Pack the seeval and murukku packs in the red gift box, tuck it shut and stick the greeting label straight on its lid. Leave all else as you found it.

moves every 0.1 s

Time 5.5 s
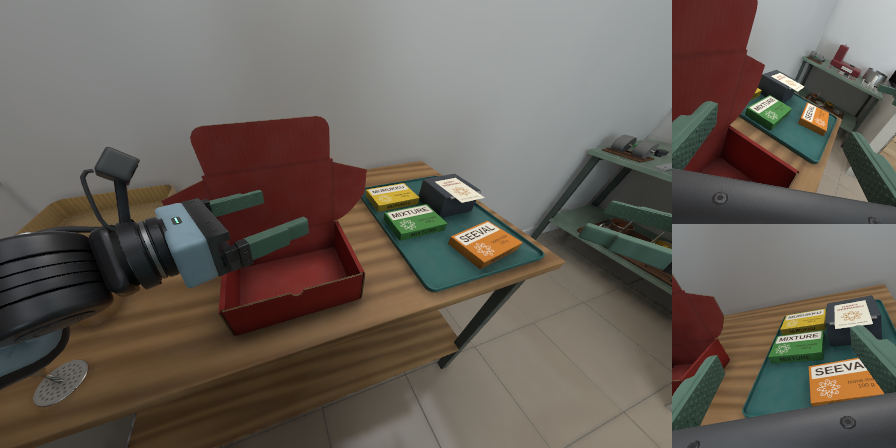C540 R597552315446513583584507554110e630599214 L482548314574513566567486427110e376572252

hold
R500497500 L500497500e498494500
R500490500e501491500 L500490499e496482499
R500482499e501483499 L500482499e495471498
R500476499501500500500e502478500 L500476499501500500500e496465498
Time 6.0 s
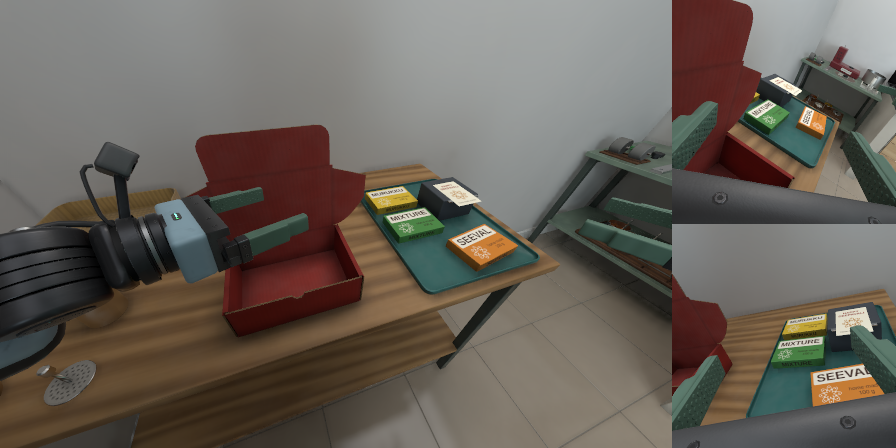C540 R597551316446512583584507554110e631600215 L482547315574512566567486427110e374570253

R500474500e504476501 L500474500e496464499
R500477500e503478502 L500477500e498468499
R500481500e501481501 L500480500e498473498
R500482500e501481500 L500482501e499474497
R500483500e500481499 L500484501e499474497
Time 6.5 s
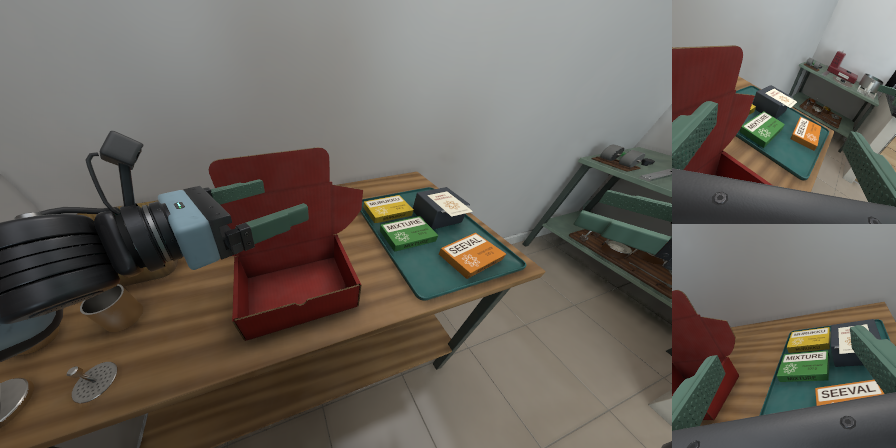C540 R596549318445512583584507554110e632598219 L482545317574512566567486427110e373563255

R500489501499500500500e497484497 L500489500499500500500e499477495
R500497501e497491497 L500497500e499486496
Le499496498
hold
L500498500
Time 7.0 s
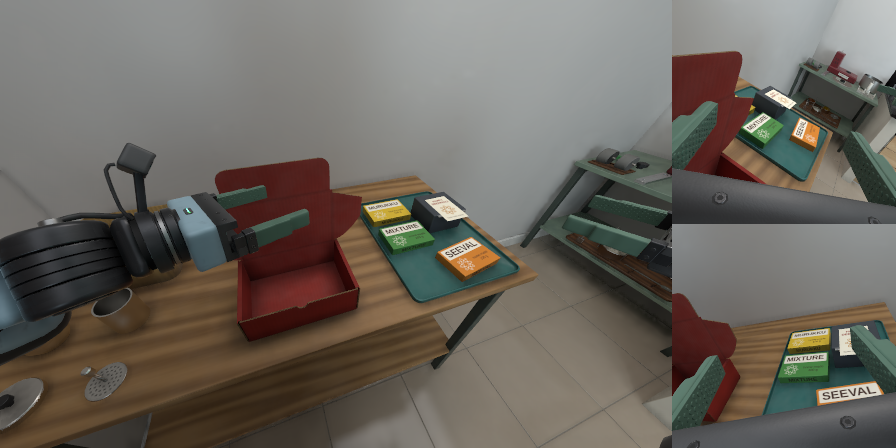C540 R596553320445512583584507554110e631599219 L481549319574513566567486427110e372563255

hold
hold
L498499501
L494499503500499499500
L489498506500498497500
L483497509500498495500e494506488
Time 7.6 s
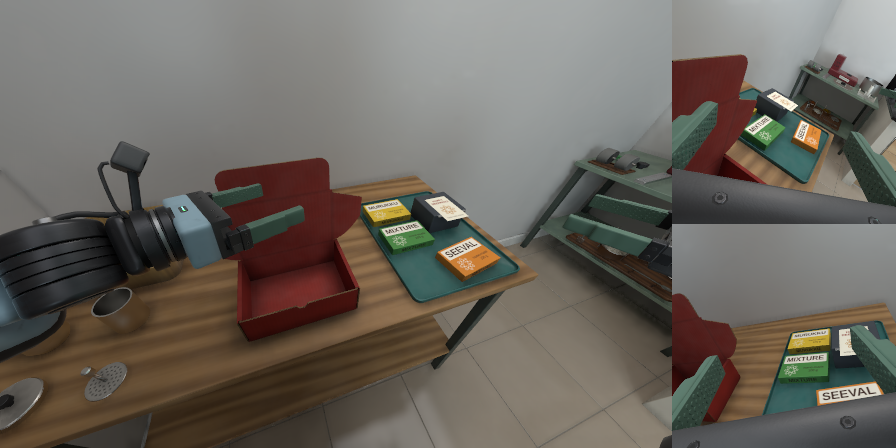C540 R596552320445512583584507554110e631599219 L479548321573511567568484428110e371563253

L477496511500497494500e492507484
L471497513500496493500e490506480
L465496514501495492500e489504476
L458496515502494492500e488503472
L452496514503493493500e487501469
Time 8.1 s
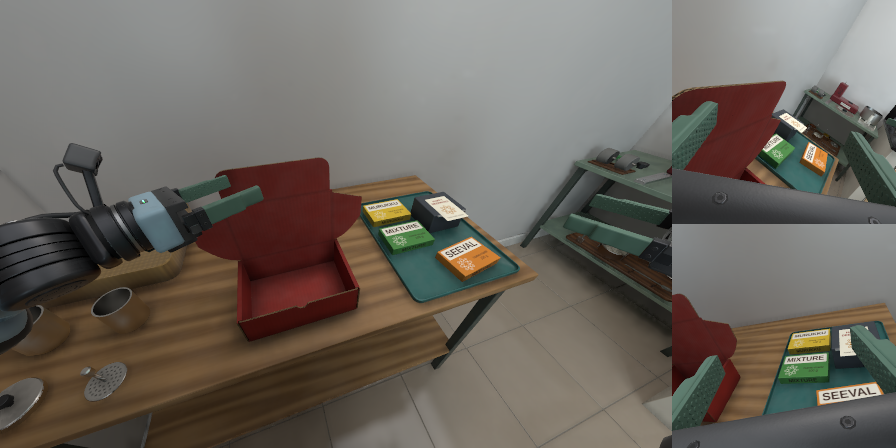C540 R596552320445512583584507554110e631599219 L462546328568501573571476434110e365565241

L448495512504493494500e487498467
L445494509505494494500e488495465
L444493505506494495500
L444492502506494497500
L446489498507495499500
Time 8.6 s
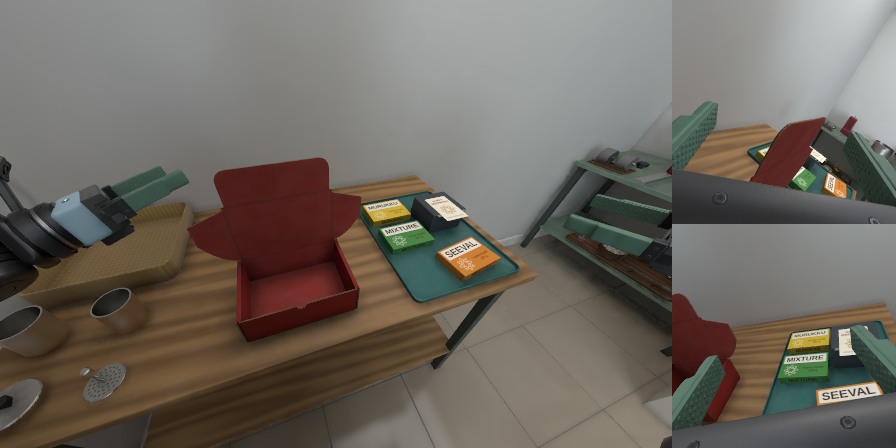C540 R596552320445512583584507554110e631599219 L436543331560489579575475439110e360562225

L499497499501500499500
hold
hold
hold
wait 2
B502496503
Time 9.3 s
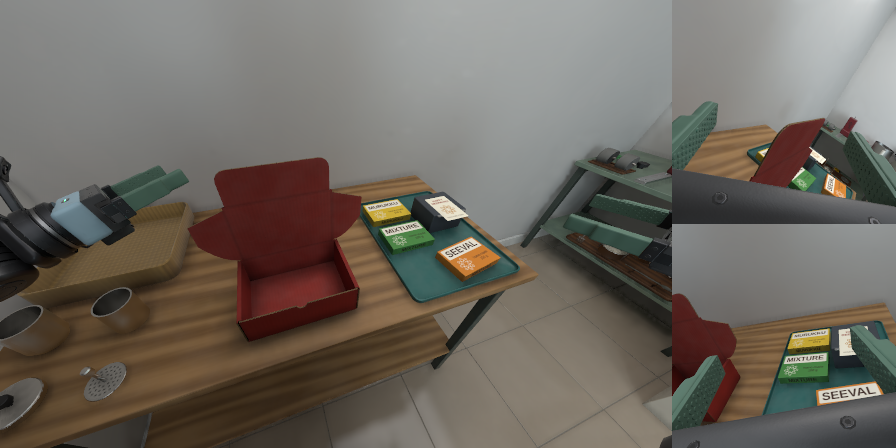C540 R596552320445512583584507554110e631599219 L436543331560488579575475439110e360562225

B504491510
B506486517
B508481523
B511476528
B513472532
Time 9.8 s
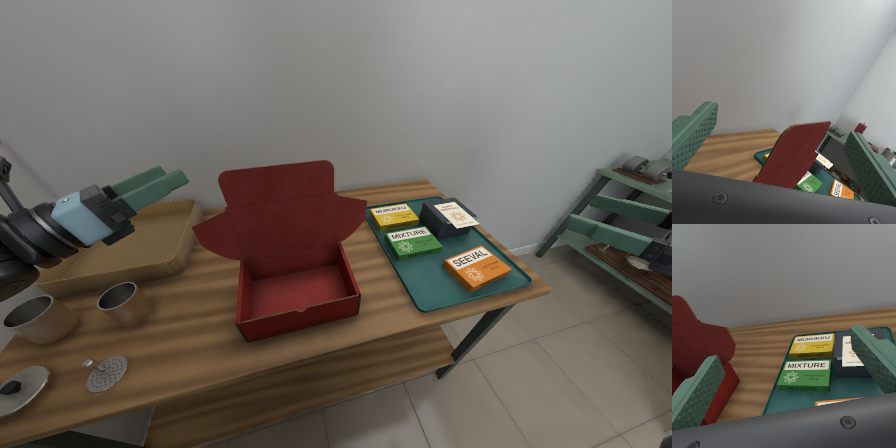C540 R596552320446512583584507554110e631599220 L436543331560488579575475439110e360562226

B514469536
B515467539
B516465542
B516465542
B516465542
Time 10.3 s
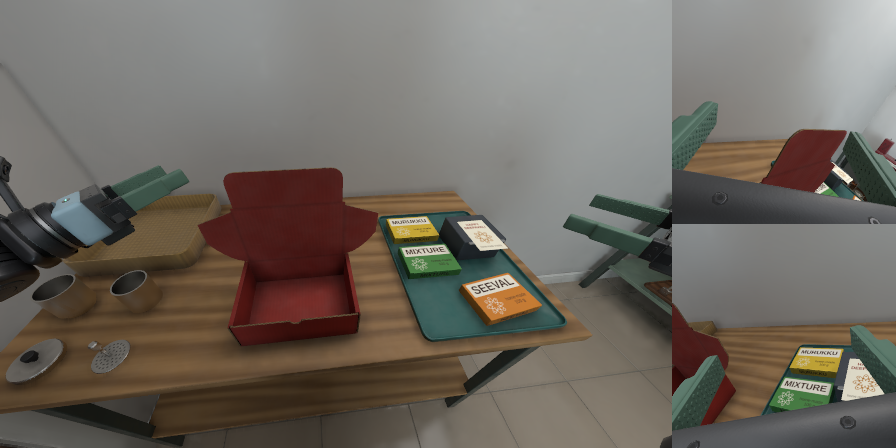C540 R596552320445512583584507554110e631599219 L436543331560488579575475439110e360562225

B516466541
B515467539
B514470536
B513473533
B511476529
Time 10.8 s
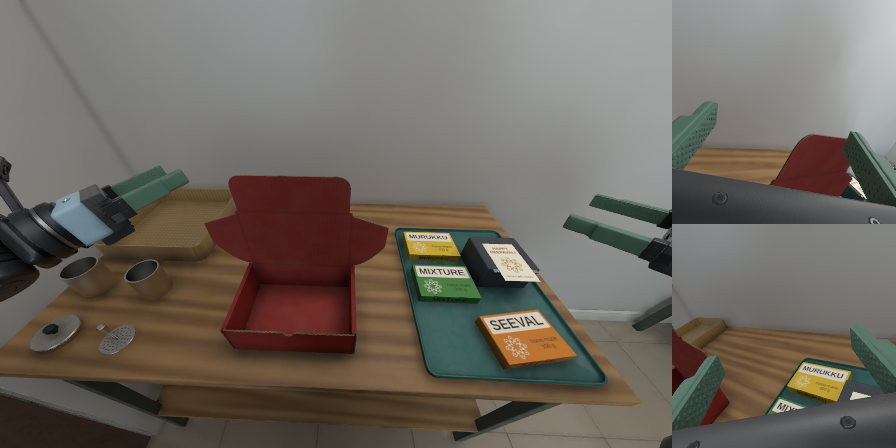C540 R596552320445512583584507554110e632599222 L436543331560488579575475439110e361562224

B509480524
B506486517
B504491511
R498499499
hold
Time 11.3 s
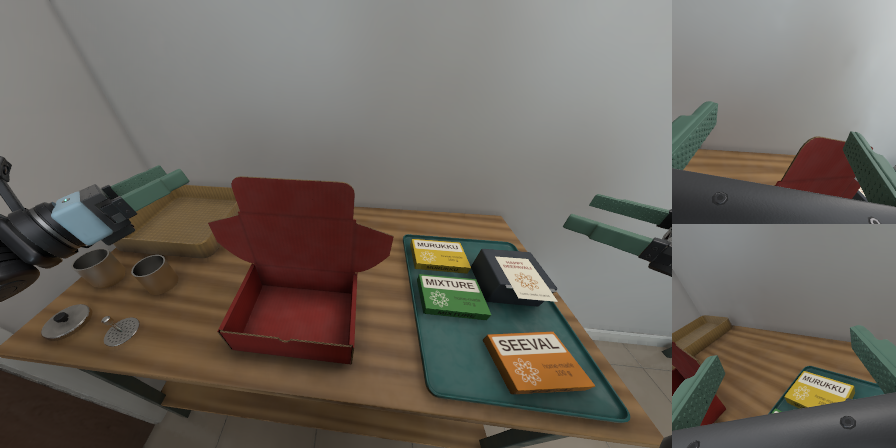C540 R596552320445512583584507554110e631599219 L436543331560488579575475439110e360562225

hold
hold
hold
R496508507498497496500
R491517513496493492500
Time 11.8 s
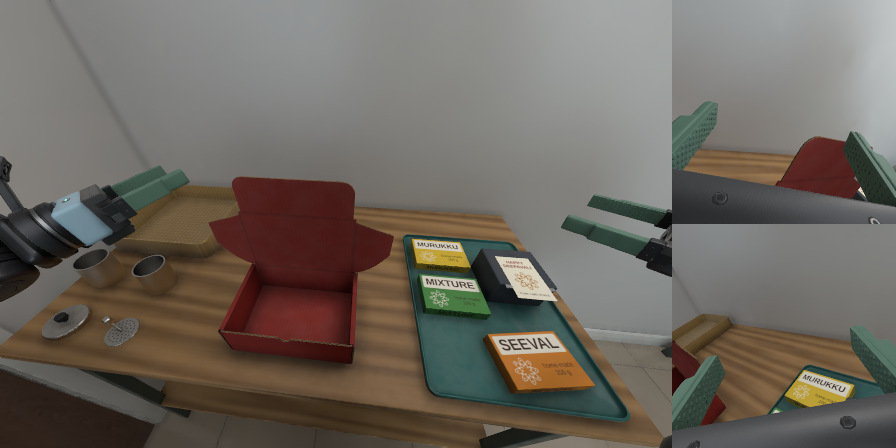C540 R595553321444514582583506555110e632598220 L436543331560488579575475439110e360563225

R488522516494490489500
R488523518493490488500
R488524518493489488500
R488523518494489488500
R488523517494489488500
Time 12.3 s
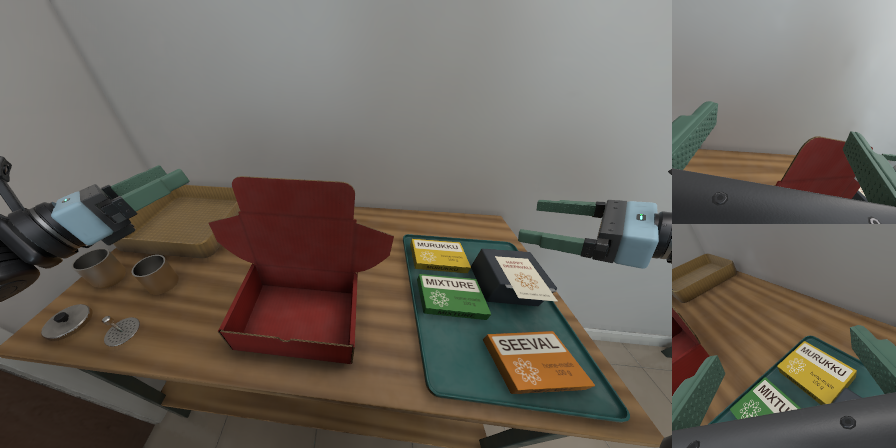C540 R589566331435536567571496571110e640585230 L436543331560488579575475439110e360563225

R489523517493489488500
R490522516494490488500
R491521515494491489500
R491521514494491489500e494494531
R491521514494491489500e486508536
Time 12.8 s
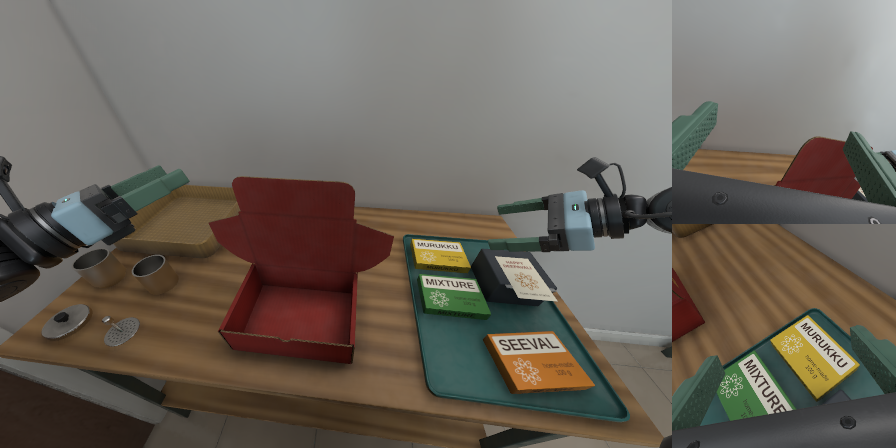C540 R583578340435558549555491583110e642572244 L436543331560488579575475439110e360563225

R490521516494490489500
R490521516494490488500
R490522516494489487500
R490522517494489487500
R490522517494490488500
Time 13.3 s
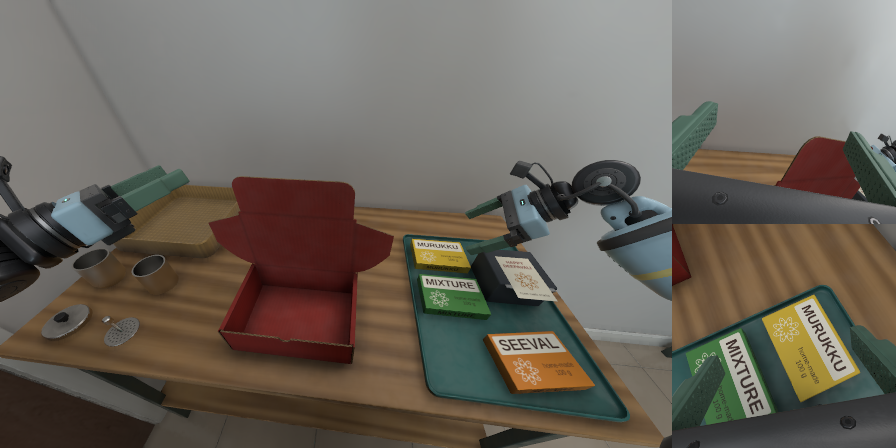C540 R579589348441575530537491593110e631576265 L436543331560488579575475439110e360563225

R491522517494490488500
R491523517493489487500
R491522518493489487500
R492520516495491489500
R494515512496494492500
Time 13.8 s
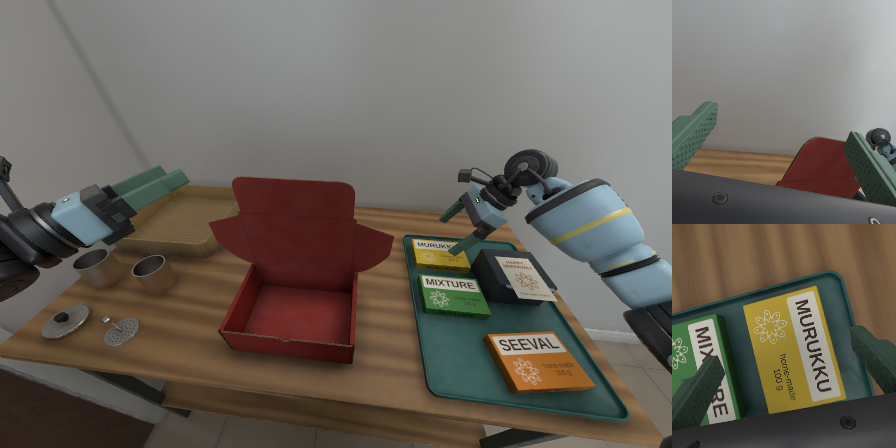C540 R573602358458590508515498599110e616575282 L436543331560488579575475439110e360563225

R497509507498496495500
hold
R500501501500500499500
R500500500
hold
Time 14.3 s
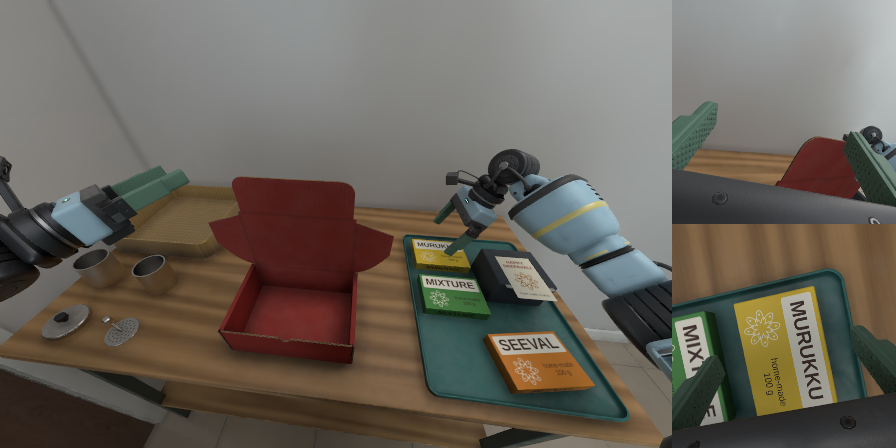C540 R572604360462592505511499599110e612574285 L436543331560488579575475439110e360562225

R501507499
R503519498
R504527497500501500500
R503527498
R501524499500500500497
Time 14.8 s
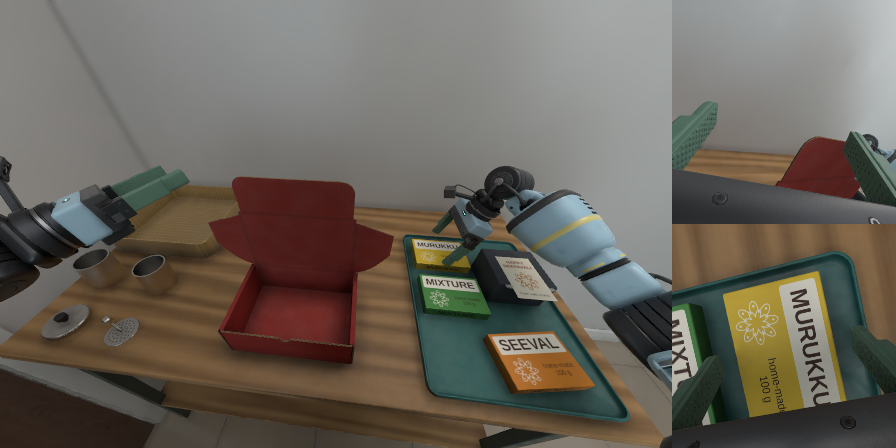C540 R573614359462592505512499599110e613578283 L436543331560488579575475439110e360562225

R500522500500500500500
R500516500500500500497
R500507500
hold
hold
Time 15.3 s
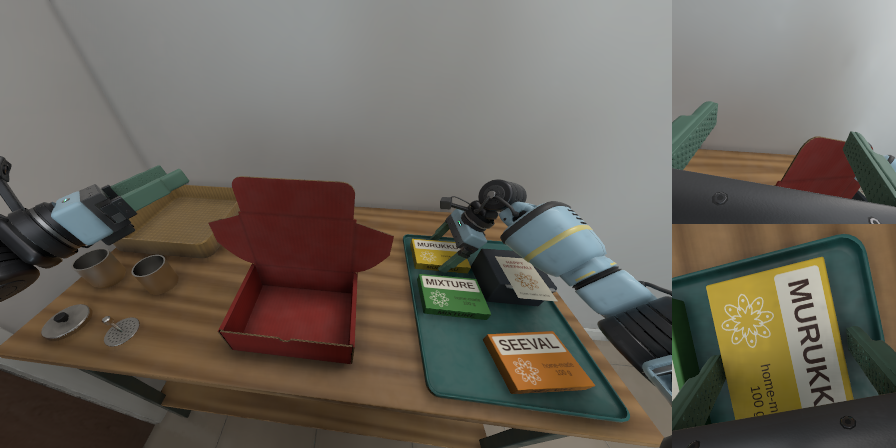C540 R573621359462592505512499599104e613580282 L436543331560488579575475439110e360562225

R500500500500500500497
hold
R500500500500500500497
hold
R500500500500500500497
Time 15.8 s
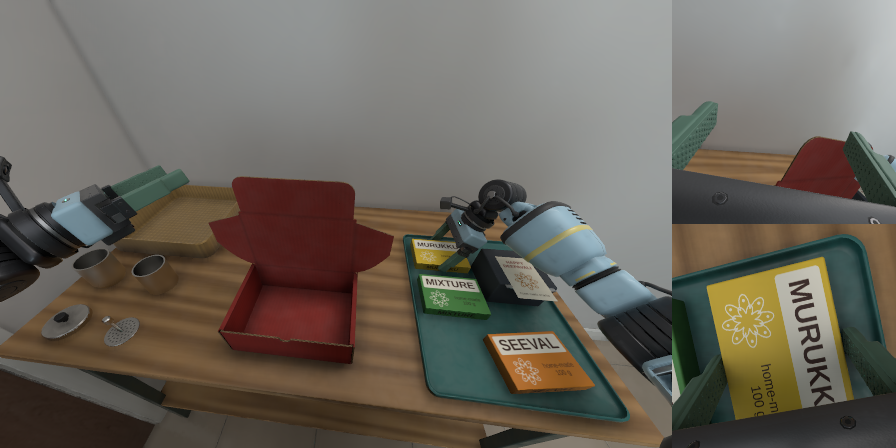C540 R573621359462592505512499599098e613580282 L436543331560488579575475439110e360562225

hold
R500500500500500500497
hold
R500500500500500500497
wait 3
R500483500500500500497
R500465500
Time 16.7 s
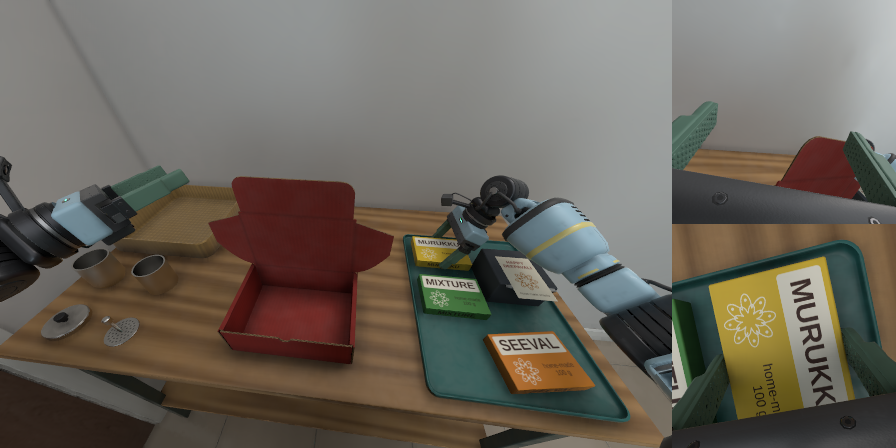C540 R573616359462592505512499599094e613579282 L436543331560488579575475439110e360562225

R499453498
R497450494
R493454484
R488462472
R484472461
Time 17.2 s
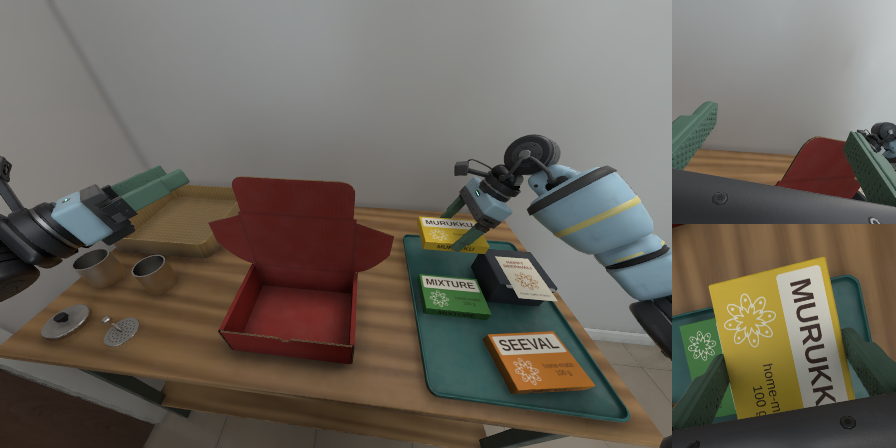C540 R569593350462592505512499599094e617572282 L436543331560488579575475439110e360562225

R481480456
R480485454e519497483
R480486454e518494484
R480485453
R480485453
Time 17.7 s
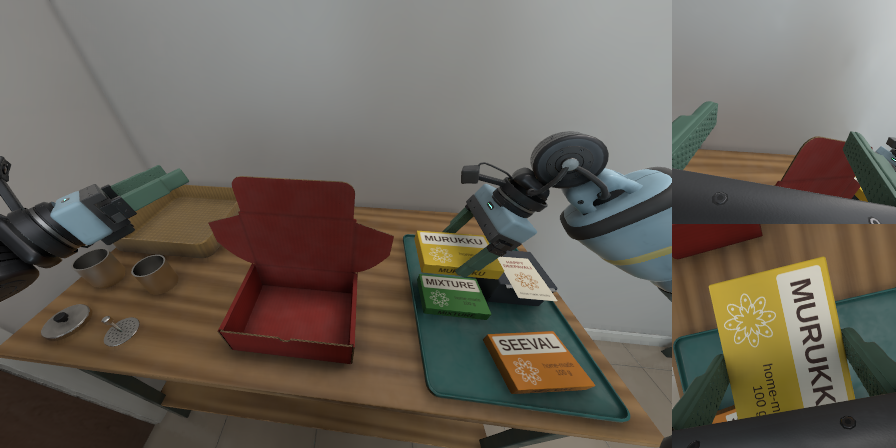C540 R559584325462592506512499599094e627570274 L436543331560488579575475439110e360562225

R479485453
R479486453
R480486453
R480485455
R475483460
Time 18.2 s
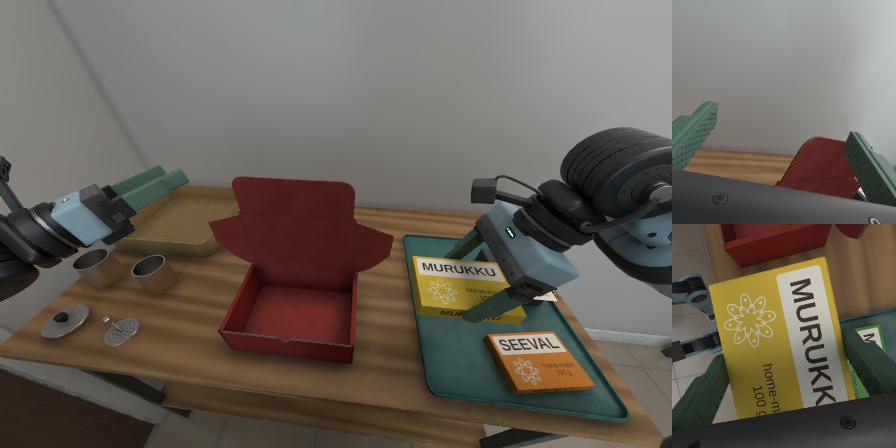C540 R548576300462592506512499599094e629567271 L436543331560488579575475439110e360562225

R469483466
R460488478e475487531
R453496488499499500500e467488535
R451508494
R453519497
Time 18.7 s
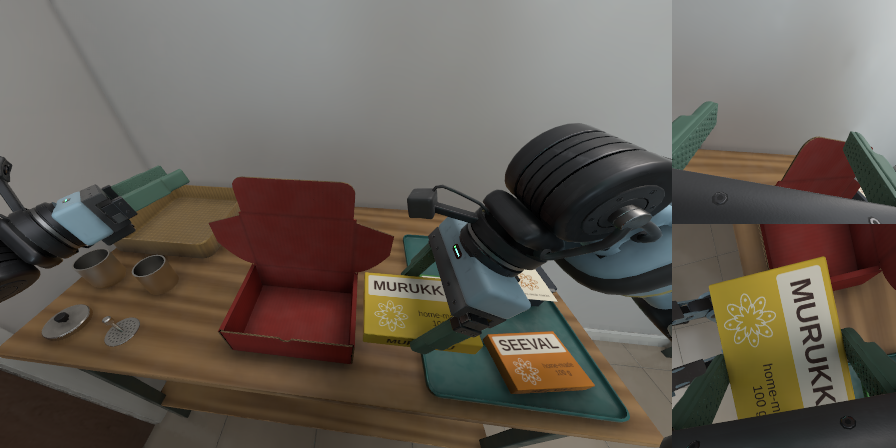C540 R525575291462592504511500599094e614564287 L436543331560488579575475439110e360563225

R455522507
R457519517
R458518523
R457518525
R458518525
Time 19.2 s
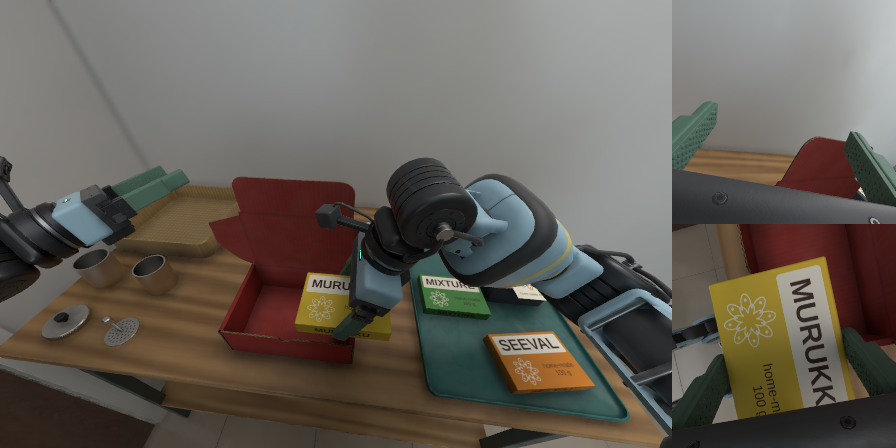C540 R501585301462592504511500599094e593570297 L436543331560488579575475439110e360563225

R458518525
R458517525
R459517525
R466514521
R477510515
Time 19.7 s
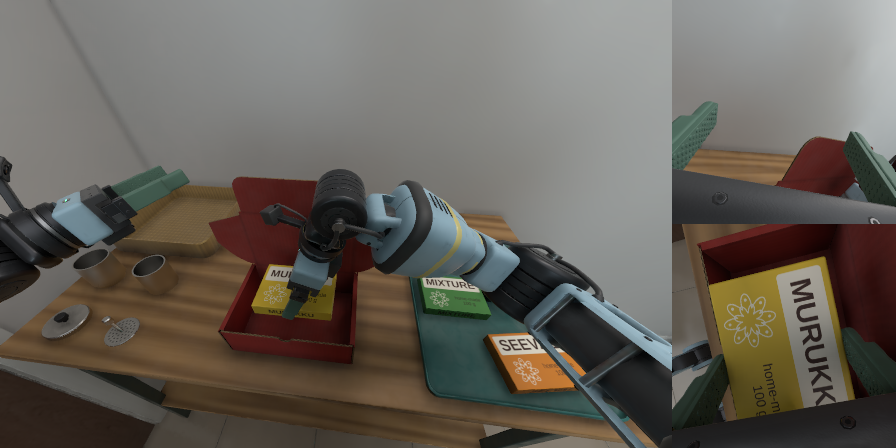C540 R481594312462592504511500599094e574572300 L436543331560488579575475439110e360563225

R489505509
R497501504
hold
R500499500
R500502500
R500514500
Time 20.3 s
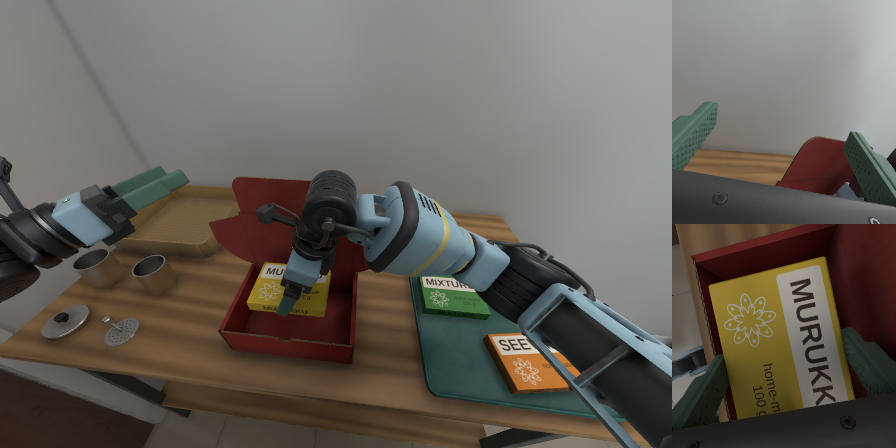C540 R479595314462592504511500599094e571573300 L436543331560488579575475439110e360563225

R500527499500499500500
R501536499
R500537500
R500536500
R500532500
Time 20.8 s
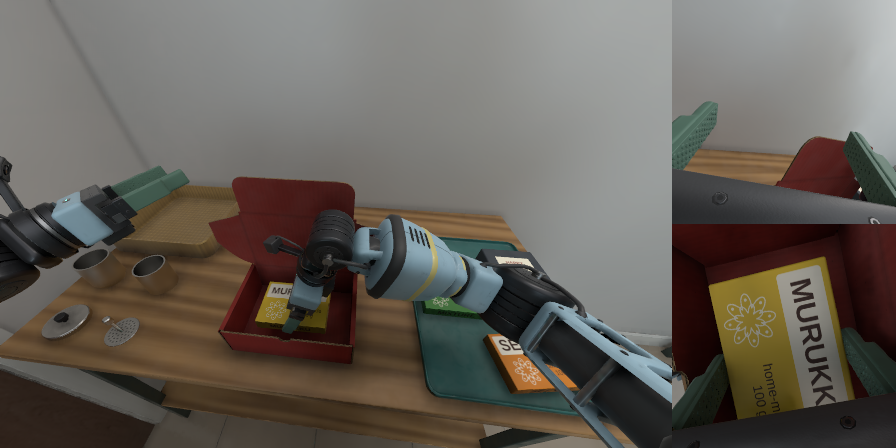C540 R479613314462592504510500599094e573582297 L436543331560488579575475439110e360563225

R500525500
R500517500500500501512
R500508500
hold
hold
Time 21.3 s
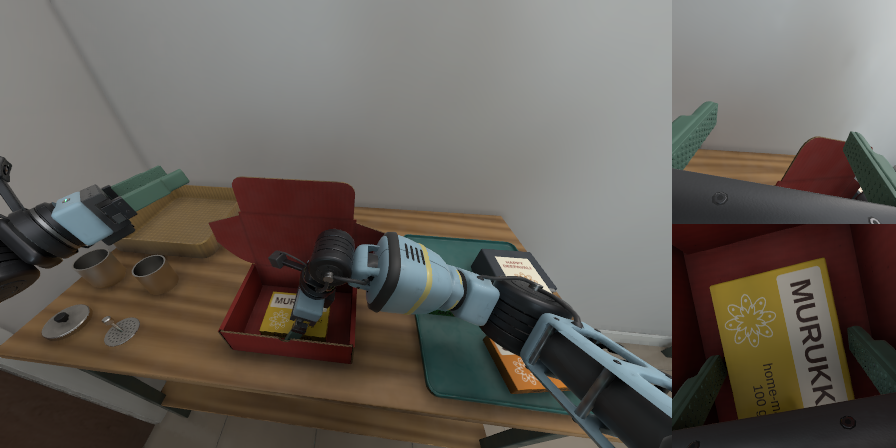C540 R479621314461592504510500599106e574586295 L436543331560488579575475439110e360563225

hold
hold
R500483499
R500464497
R500452496
R502451495500500499500
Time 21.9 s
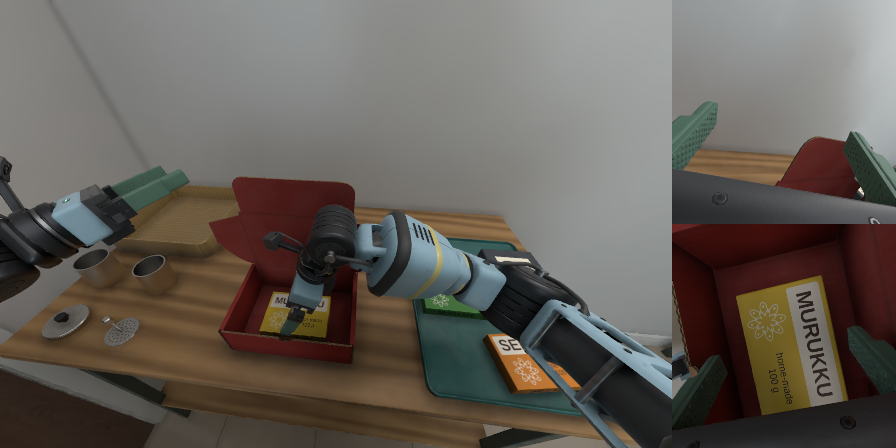C540 R479605313461592504510500599106e573580298 L436543331560488579575475439110e360563225

R514460492
R529473489500499499500
R543488486500498499500
R549498484500497499500
R551503484
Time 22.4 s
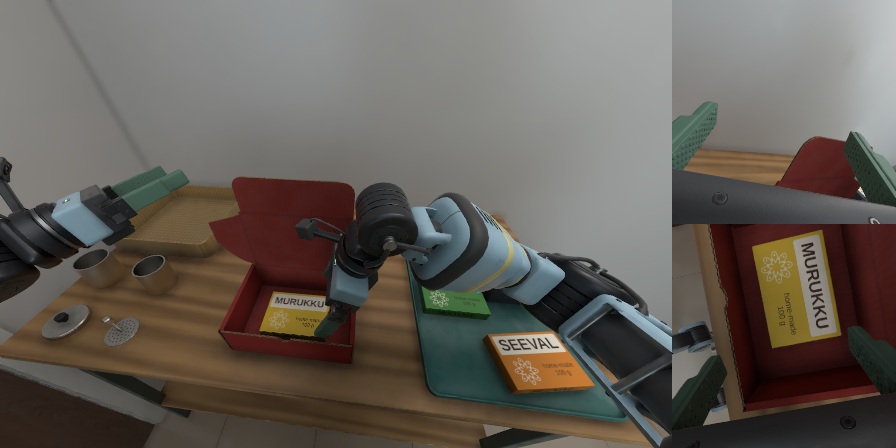C540 R496596306462593504508499600106e587575297 L436543331560488579575475439110e360562225

R551504484499498499503
R551505485499498499500
R552505486499498498500
R552505488500498498500
R552505490500497499500
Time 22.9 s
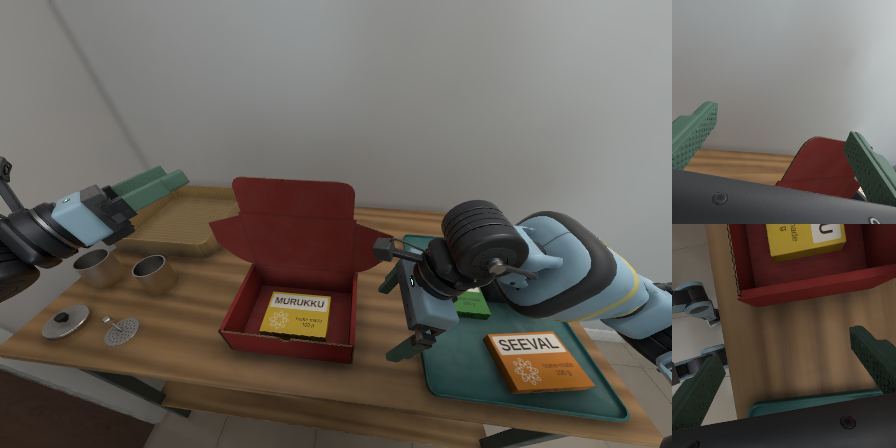C540 R524598299464593503505499600109e614575283 L436543331560488579575475439110e360562225

R553505492
R553505493499498499500
R552506494500498498500
R553506495500498498500
R553505496500498499500
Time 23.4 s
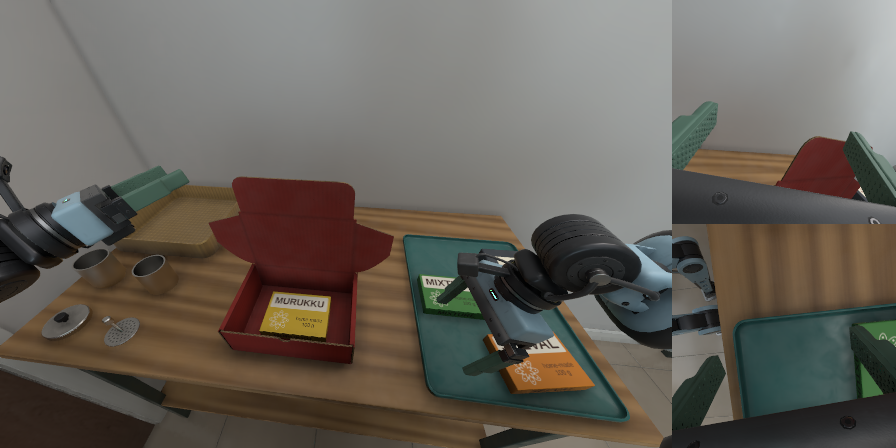C540 R556601295466594501500499600109e638565259 L436543331560488579575475439110e360562225

R553505497500498499500
R553506497500498498500
R552506496500498498500
R553505496500498499500
R551505496500498499500
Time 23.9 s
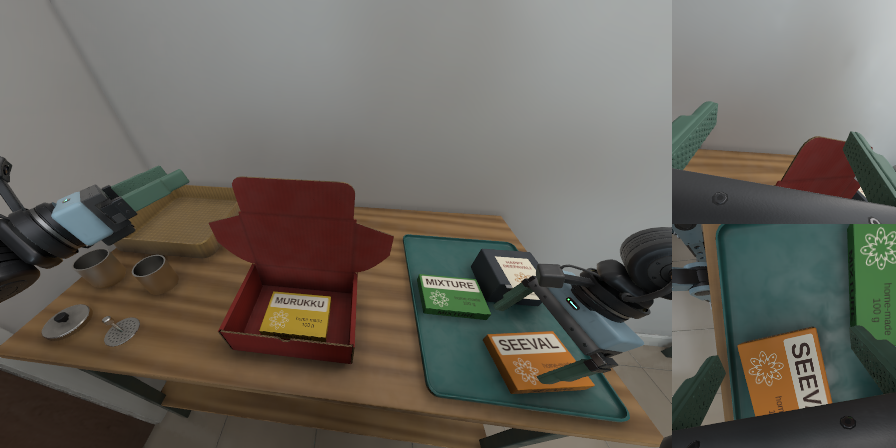C540 R585604293468595500496499600109e648545234 L436543331560488579575475439110e360563225

R543504497e501478476
R530503498500499499500e500489485
R516502499e500495492
Re500499498
hold
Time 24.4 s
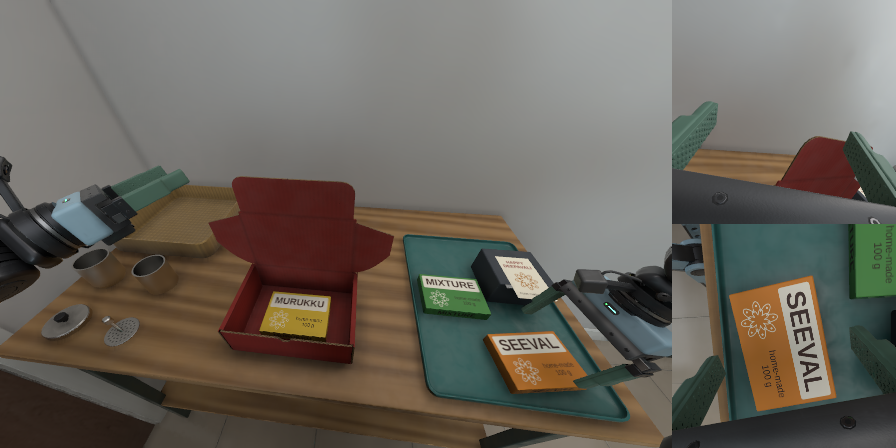C540 R596605292469595499495499600109e649538226 L436543331560488579575475439110e360563225

hold
hold
hold
R501513499
R501525497
R501528498500501500500
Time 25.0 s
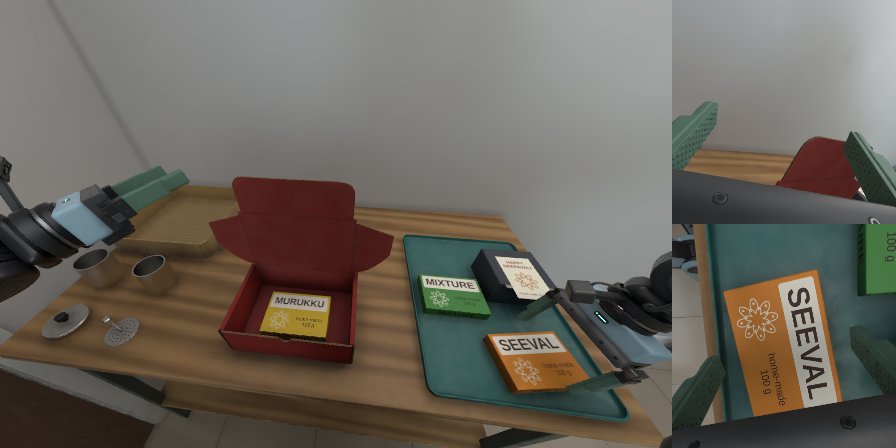C540 R596612292469595499495499600109e649539227 L436543331560488579575475439110e360562225

R501525499500501500497
R500523499
R500519500500500500497
R500511500
hold
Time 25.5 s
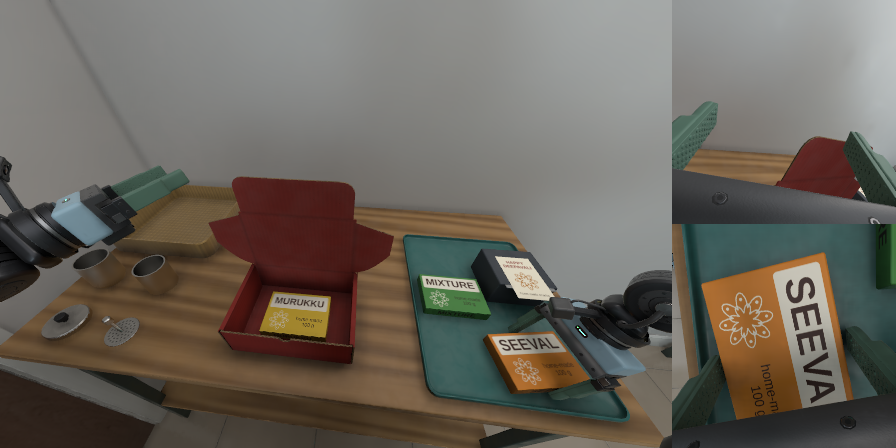C540 R596621291469595499496499600103e649542229 L436543331560488579575475439110e360562225

hold
R500499500500500500497
hold
R500500500500500500497
R500500500
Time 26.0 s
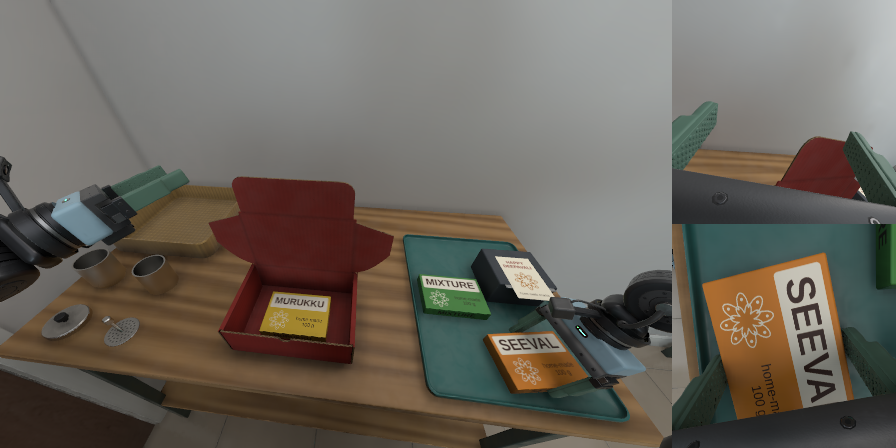C540 R596621291469595499496499600097e649542229 L436543331560488579575475439110e360562225

R500500500500500500497
hold
R500500500500500500497
hold
R500500500500500500497
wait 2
R500483500
R500464500
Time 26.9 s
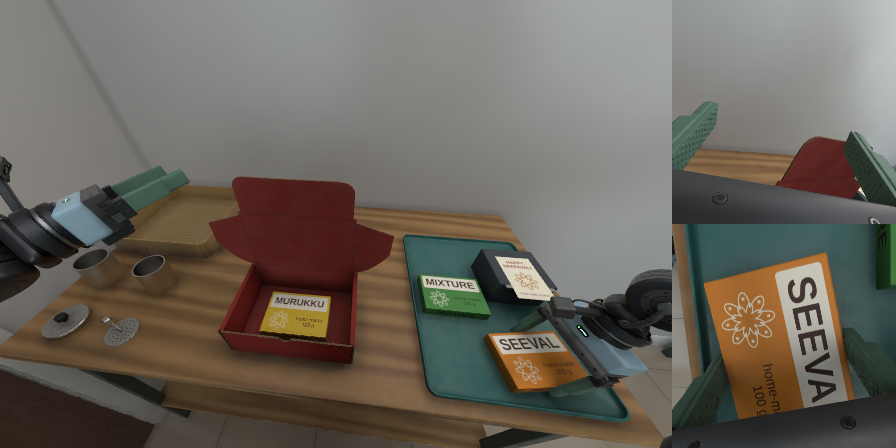C540 R596619291469595499496499600094e649541228 L436543331560488579575475439110e360562225

R498453501
R493450501
R482454500
R470462501500501500500
R458472501
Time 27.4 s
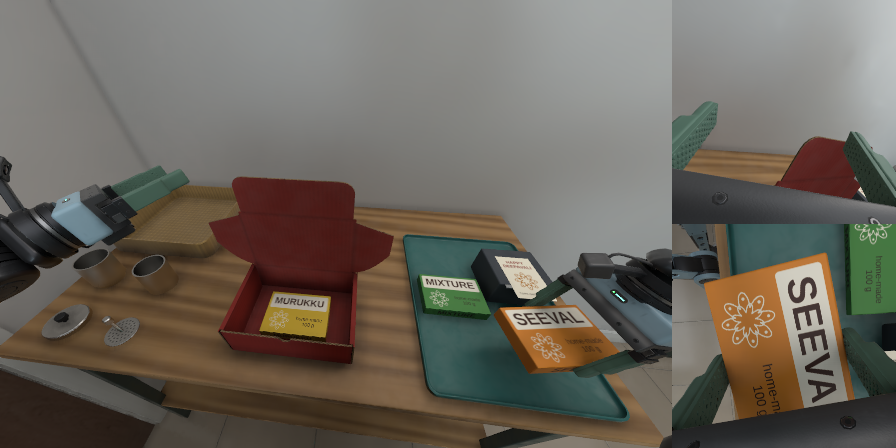C540 R589594292470595500496499600094e649539228 L436543331560488579575475439110e360563225

R452480501500501500500
R450484502499502500500
R450484503
R449484504500502500500e476532560
R449484504
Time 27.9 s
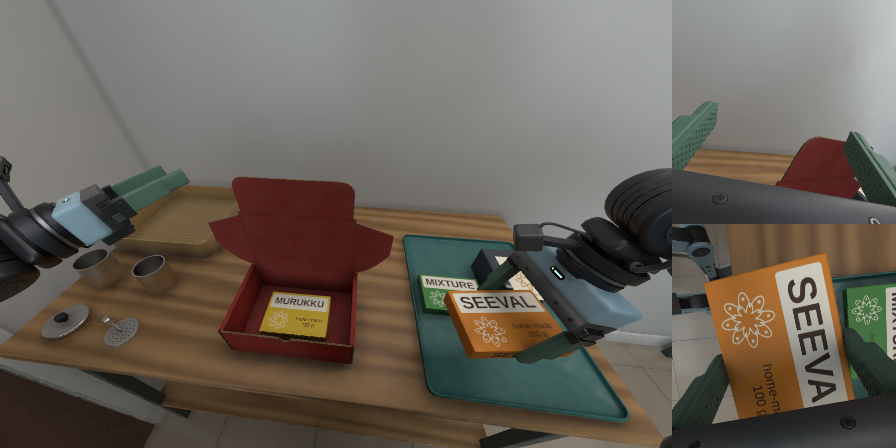C540 R562585292470595500499500600094e641558255 L436543331560488579575475439110e360563225

R449485502500502500500
R449486499
R450486498500502501500
R450486499e456496544
R449488502500501500500e456484540
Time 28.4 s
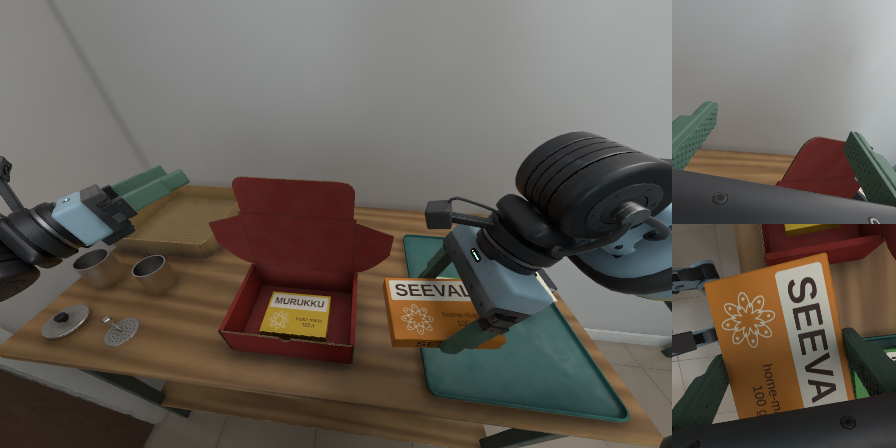C540 R537578292469595501503500600094e618562284 L436543331560488579575475439110e360563225

R448491505500502500500e455483535
R449497508
R450503512500502501500
R452511516500502501500
R455517519500502501500
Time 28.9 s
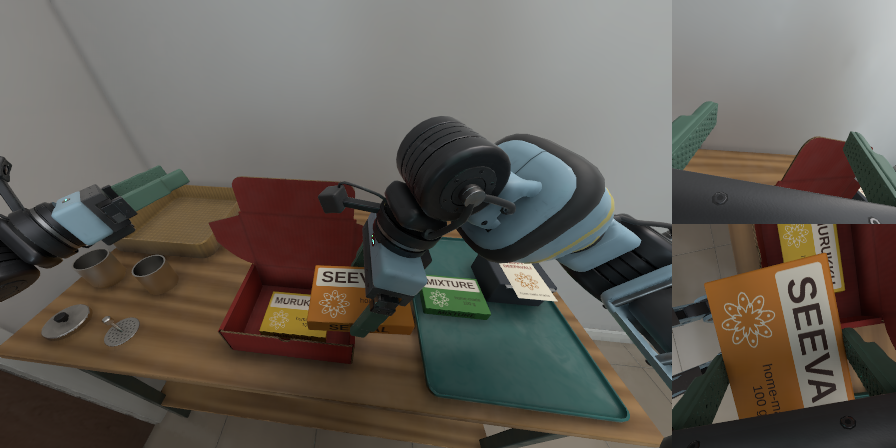C540 R509576297470595502506500600094e593558300 L436543331560488579575475439110e360563225

R459523522500502500500
R462526524
R463528524500502501500
R464528524
R472523520501501501500
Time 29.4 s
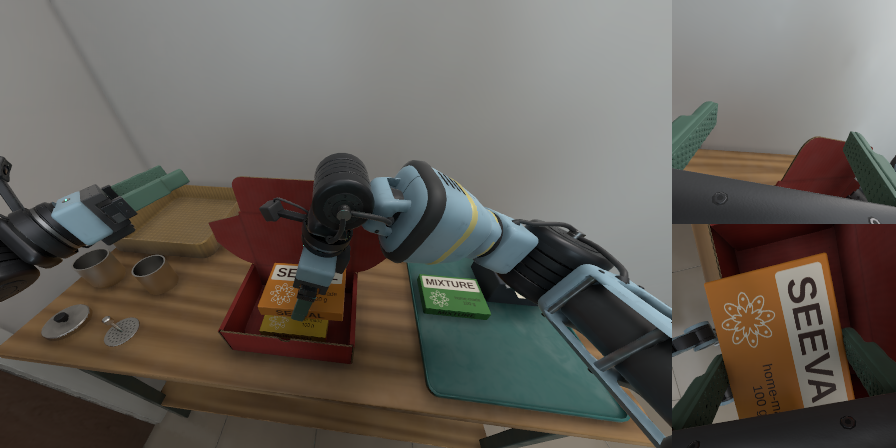C540 R487589308470595502509500600094e574564303 L436543331560488579575475439110e360563225

R480518515
R490510508500501501500
R497503503
hold
hold
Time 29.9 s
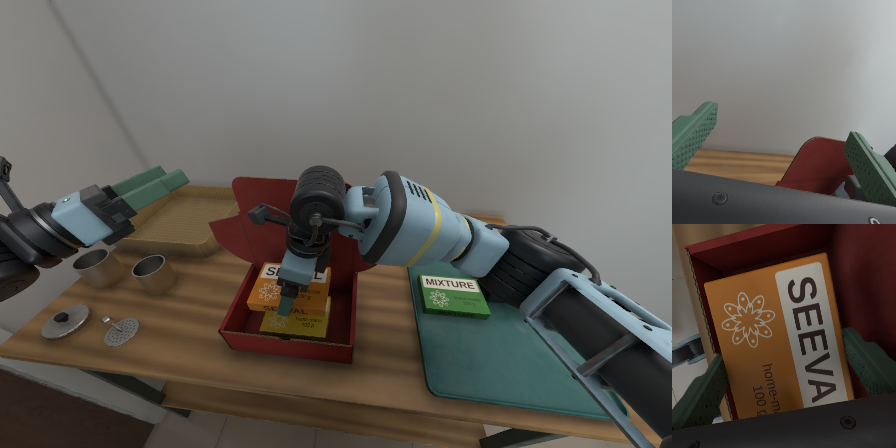C540 R479595314469595503510500599094e569565303 L436543331560488579575475439110e360562225

R501515500
R501531500
R501538500
R500535500
R500528500
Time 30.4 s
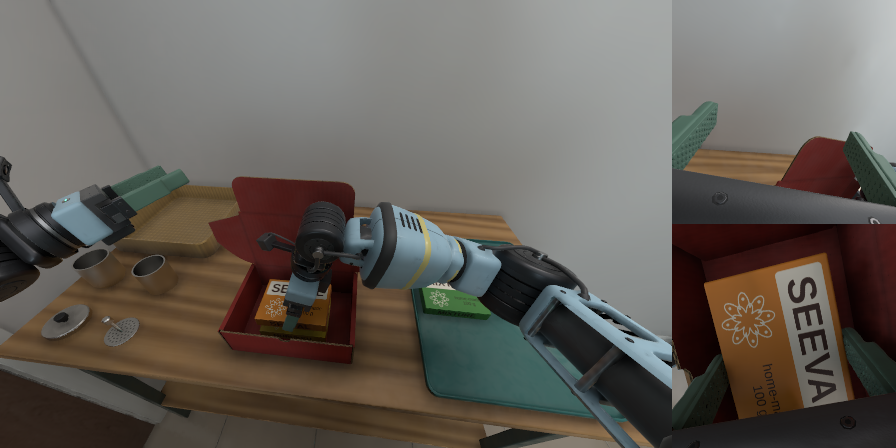C540 R480611314469595503510500599094e571573300 L436543331560488579575475439110e360562225

R500519500500500500512
R500509500
hold
hold
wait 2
R500484498
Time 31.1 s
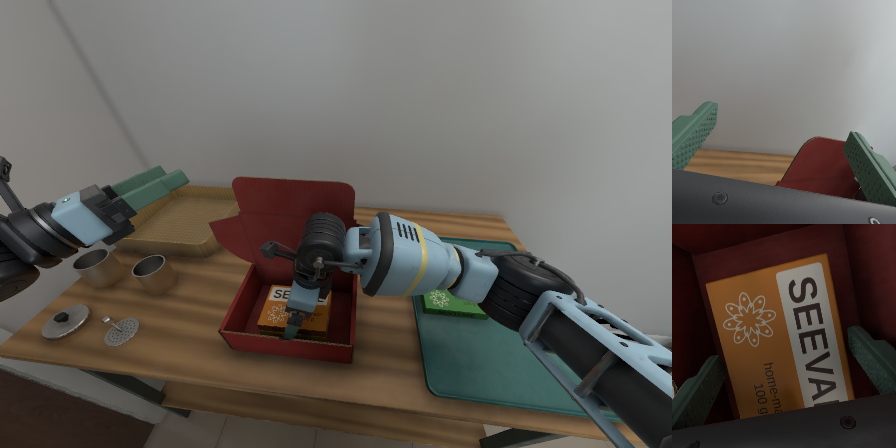C540 R480615314469595503510500599106e571576299 L436543331560488579575475439110e360562225

R501466495
R504456492
R509455490
R513464490
R514476491
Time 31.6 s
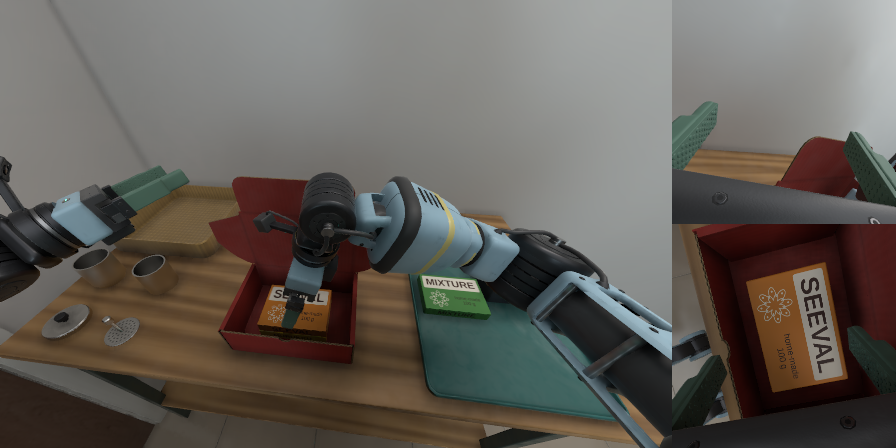C540 R483594310469595503511500599106e573566302 L436543331560488579575475439110e360562225

R509489494
hold
hold
hold
R500500500
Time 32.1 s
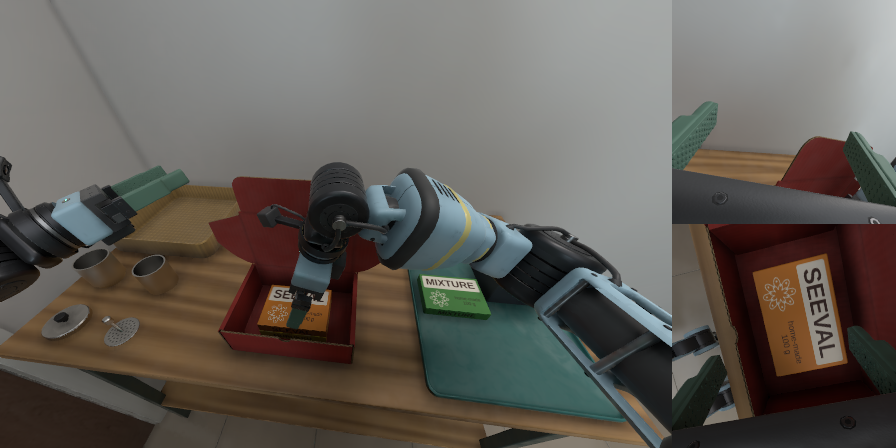C540 R485591308469595503510500599106e575565302 L436543331560488579575475439110e360562225

hold
B498503495
B492509481
B485518463
B480524450
B479526446
